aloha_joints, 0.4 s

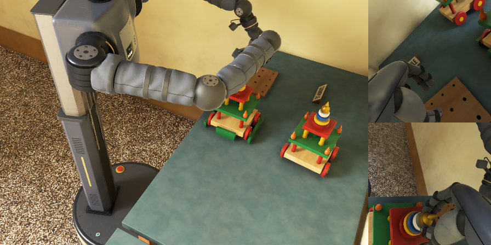R joints 85 6 -87 69 117 -73 -65, 491 103 255, 0 -1 -100, -54 84 -1, 17, tips 14 31 124, 23 64 125, 6 63 125, -10 40 59, -21 40 53. L joints 51 67 -63 94 79 -44 -6, 560 350 152, 0 0 -100, -88 48 0, 40, tips 15 -19 124, 24 -74 125, 7 -74 125, -10 -40 66, -22 -39 59. Torso joints 783. Base. Camera 447 -990 1101, -10 69 -71, 99 15 0
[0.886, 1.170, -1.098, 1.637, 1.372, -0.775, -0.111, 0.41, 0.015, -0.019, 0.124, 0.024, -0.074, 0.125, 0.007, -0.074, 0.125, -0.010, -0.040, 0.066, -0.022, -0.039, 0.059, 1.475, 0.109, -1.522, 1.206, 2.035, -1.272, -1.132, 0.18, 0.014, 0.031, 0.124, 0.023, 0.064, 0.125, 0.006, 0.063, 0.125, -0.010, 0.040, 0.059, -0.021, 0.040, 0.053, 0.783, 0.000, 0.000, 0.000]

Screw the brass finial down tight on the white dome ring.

[0.883, 1.170, -1.098, 1.634, 1.373, -0.771, -0.115, 0.41, 0.015, -0.019, 0.124, 0.024, -0.074, 0.125, 0.007, -0.074, 0.125, -0.010, -0.041, 0.066, -0.021, -0.039, 0.059, 1.590, 0.268, -1.703, 1.582, 1.699, -0.806, -0.183, 0.04, 0.016, 0.039, 0.122, 0.023, 0.058, 0.124, 0.007, 0.060, 0.124, -0.010, 0.042, 0.056, -0.021, 0.041, 0.051, 0.785, 0.000, 0.000, 0.000]
